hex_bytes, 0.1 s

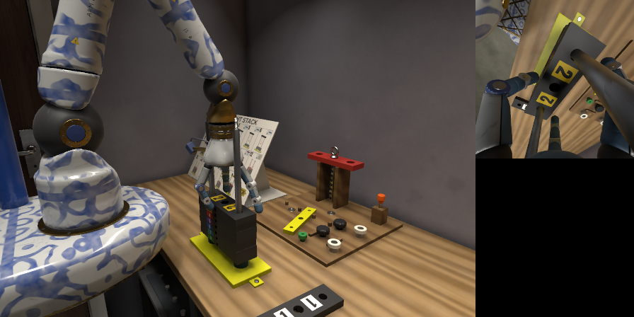R -37 285 642, -1 100 -2, 86 2 50, 120, tips 0 -37 147, 72 42 146, -73 42 146. Base. Camera 431, -1 28 96, 100 3 0

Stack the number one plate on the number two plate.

7FF7EC70D80080080026C8008077F3800800800800800800800800800
